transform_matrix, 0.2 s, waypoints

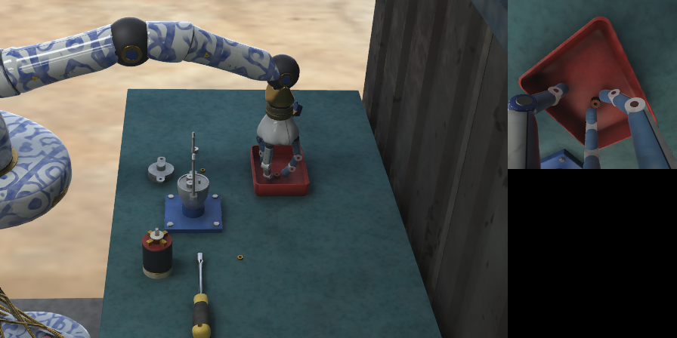R 604 334 22, 0 0 -100, 79 -61 0, 43, tips 0 -48 147, 19 9 149, -18 9 150. Base. Camera 1089 -1169 1113, -28 77 -57, 93 36 4
matrix: 0.613 0.790 0.005 0.604 0.790 -0.613 0.004 0.334 0.006 0.001 -1.000 0.022; gripper: 0.043; thumb: 0.000 -0.048 0.147; index: 0.019 0.009 0.149; middle: -0.018 0.009 0.150
base: 0.000 0.000 0.000

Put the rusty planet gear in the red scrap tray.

matrix: 0.613 0.790 0.004 0.604 0.790 -0.613 0.005 0.334 0.006 0.000 -1.000 0.026; gripper: 0.042; index: 0.020 0.009 0.149; middle: -0.017 0.007 0.149
